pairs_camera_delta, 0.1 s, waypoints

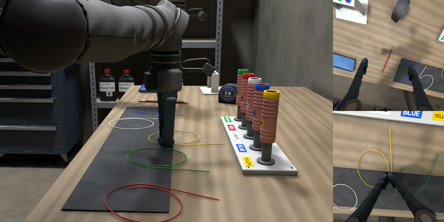R -1 63 733, 0 97 26, 22 25 -94, 0. L 30 -158 1098, 0 97 26, 7 26 -96, 124. Camera 270, 0 -97 -26

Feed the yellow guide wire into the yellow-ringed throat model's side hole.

R: position x=-23 y=+2 z=+2 rotation rx=+0.4 ry=+0.5 rz=+0.1 | L: position x=+0 y=+0 z=+0
